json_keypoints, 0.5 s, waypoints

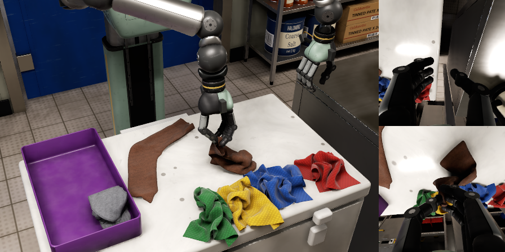R 643 -25 974, 20 0 -98, 5 100 1, 0, tips 0 -6 143, 23 5 144, 0 12 147, -23 5 145. L 555 369 1002, 0 1 -100, 0 100 1, 34, tips 0 26 145, 23 -25 147, 0 -25 147, -23 -25 147. Base. Camera 1524 -527 1780, -72 34 -60, 43 90 0
{"right": {"points": [619.3, -24.4, 1091.9, 642.9, -35.0, 974.3, 643.8, -14.6, 974.4], "thumb": [0.0, -6.3, 142.9], "index": [23.0, 5.3, 144.4], "middle": [0.0, 11.8, 146.8], "ring": [-23.0, 4.8, 144.8]}, "left": {"points": [555.4, 367.6, 1122.2, 555.2, 395.6, 1002.5, 555.0, 341.9, 1001.9], "thumb": [0.0, 26.4, 145.0], "index": [23.0, -24.8, 146.7], "middle": [0.0, -25.1, 147.0], "ring": [-23.0, -24.7, 146.7]}, "base": [0.0, 0.0, 0.000]}

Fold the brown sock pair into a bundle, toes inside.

{"right": {"points": [585.2, -14.9, 1157.4, 625.7, -26.2, 1044.6, 624.9, -6.2, 1044.1], "thumb": [0.0, -1.1, 140.6], "index": [23.0, 6.1, 144.4], "middle": [0.0, 4.5, 144.4], "ring": [-23.0, 4.6, 144.8]}, "left": {"points": [555.4, 367.0, 1122.4, 555.2, 394.9, 1002.7, 555.0, 341.4, 1002.2], "thumb": [0.0, 26.5, 144.9], "middle": [0.0, -25.2, 146.9], "ring": [-23.0, -24.8, 146.6]}, "base": [-0.5, 0.1, 0.000]}
